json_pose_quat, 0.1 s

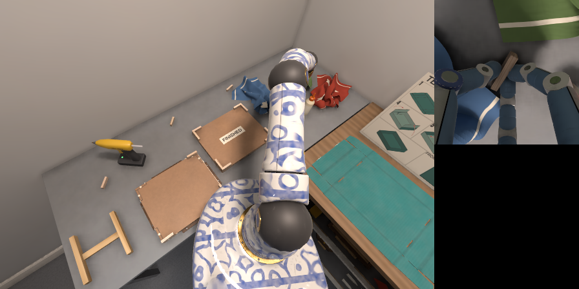R 631 -270 17, 8 -7 -99, -70 -71 -1, 6, tips 0 -15 146, 7 6 145, -7 6 145. Base. Head -6 60. Camera 6 144 765, 49 -5 -87, -10 -100 0
{"arm": {"position": [0.631, -0.270, 0.017], "rotation": [0.015, 0.923, -0.380, 0.050], "gripper": 0.006, "thumb": [0.000, -0.015, 0.146], "index": [0.007, 0.006, 0.145], "middle": [-0.007, 0.006, 0.145]}, "base": [0.000, 0.000, 0.000], "head": [-0.099, 1.052]}

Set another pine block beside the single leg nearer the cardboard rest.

{"arm": {"position": [0.628, -0.267, 0.045], "rotation": [0.015, 0.927, -0.372, 0.051], "gripper": 0.000, "thumb": [0.000, -0.010, 0.144], "index": [0.005, 0.003, 0.143], "middle": [-0.004, 0.002, 0.143]}}
